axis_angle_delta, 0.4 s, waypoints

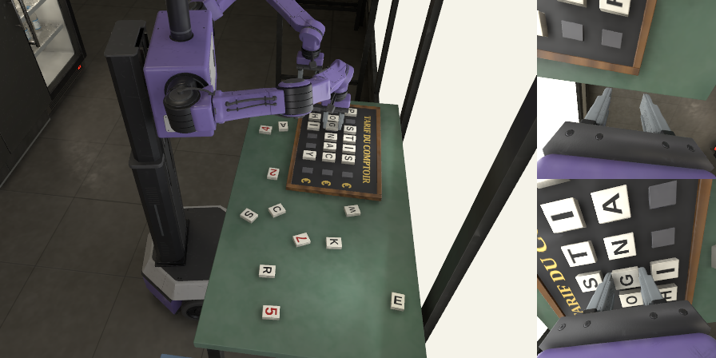R 532 42 858, -1 0 -100, -98 20 1, 42. L 466 250 892, 0 0 -100, -98 21 0, 51. Base. Camera 236 -1225 1896, 4 70 -72, 100 -5 1

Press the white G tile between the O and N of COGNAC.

right position: 0.0 0.0 -1.6; gripper: 3.2
left position: 0.0 0.0 0.0
base: 0.0 0.0 0.0
